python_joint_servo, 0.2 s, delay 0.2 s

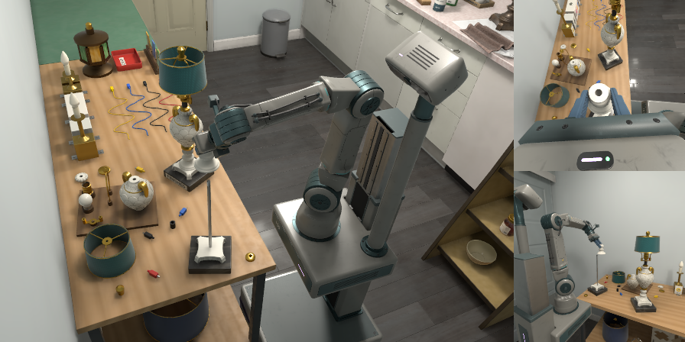R joints 37 -10 43 104 -34 82 91, 419 -63 427, 11 -64 -76, -99 -16 -1, 40. Torso joints 450. Base. Camera 659 859 1204, -29 -68 -67, -94 35 5
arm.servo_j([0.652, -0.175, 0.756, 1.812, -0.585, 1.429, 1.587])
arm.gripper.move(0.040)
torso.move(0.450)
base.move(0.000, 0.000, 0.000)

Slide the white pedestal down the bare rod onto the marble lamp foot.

arm.servo_j([0.583, -0.198, 0.792, 1.820, -0.564, 1.386, 1.528])
arm.gripper.move(0.030)
